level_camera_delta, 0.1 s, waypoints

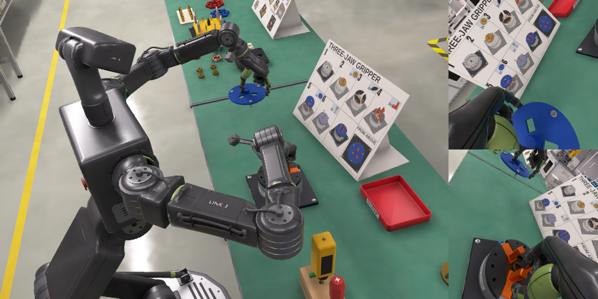R 44 894 981, -1 100 -1, 32 1 95, 14, tips 15 26 124, 15 68 126, 6 43 74, -10 40 66, -22 39 60. L 4 851 1354, -16 99 2, -98 -17 15, 48, tips 16 -4 125, 15 -90 126, 6 -45 63, -10 -43 56, -22 -42 51. Base. Camera 1003, -8 63 77, 99 12 0

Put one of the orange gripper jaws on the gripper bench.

R500500499500500500499t500500500i500500500m500500500r500500500l501500499 L500499499500500500485t501480499i501521499m500500500r500500500l501501500 B500501500
